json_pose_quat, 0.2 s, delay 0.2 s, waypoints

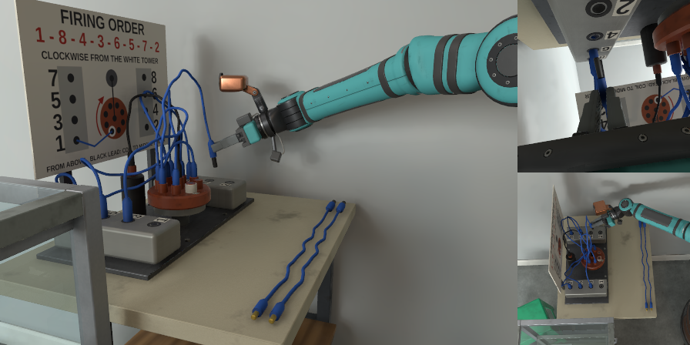R 736 -693 961, 91 -7 -42, 6 100 -4, 10. Camera 571 387 1142, 5 -97 -22, -100 -5 0
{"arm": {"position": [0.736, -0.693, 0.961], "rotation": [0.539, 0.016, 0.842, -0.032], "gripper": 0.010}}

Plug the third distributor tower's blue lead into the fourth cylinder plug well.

{"arm": {"position": [0.746, -0.695, 0.936], "rotation": [0.563, 0.036, 0.826, -0.026], "gripper": 0.000}}
